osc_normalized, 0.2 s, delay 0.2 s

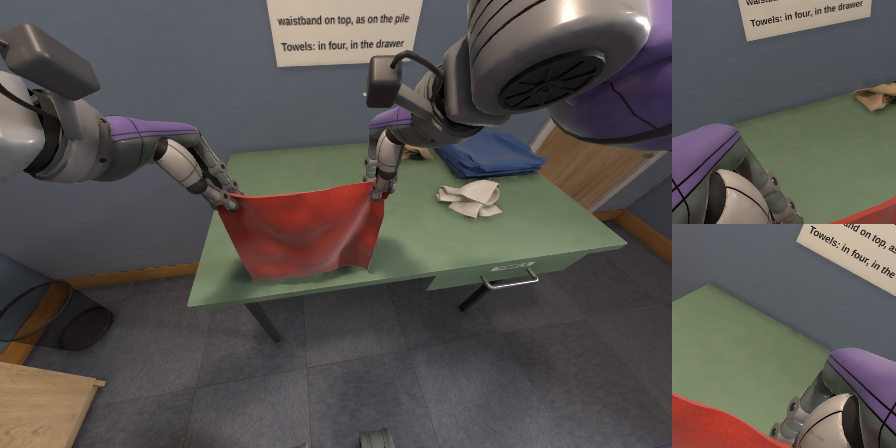R 428 -105 1034, -1 14 -99, 100 0 -1, 0, tips 13 38 125, 23 48 125, 5 50 127, -13 47 122. L 428 95 1044, -1 -42 -91, -100 1 1, 0, tips 14 -37 125, 21 -51 126, 4 -49 126, -12 -47 122. Base. Head -9 49. Camera 182 -12 1246, 65 -10 -75, -15 -99 0

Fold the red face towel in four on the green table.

[0.060, 0.001, -0.089, 0.004, 0.029, 0.000, 1.00, 0.000, 0.000, 0.000, 0.000, 0.000, 0.000, 0.000, 0.000, 0.000, 0.000, 0.000, 0.000, 0.064, 0.001, -0.086, -0.004, 0.029, 0.000, 0.99, 0.000, 0.000, 0.000, 0.000, 0.000, 0.000, 0.000, 0.000, 0.000, 0.000, 0.000, 0.000, -0.002, 0.000, 0.000, 0.000, 0.000]
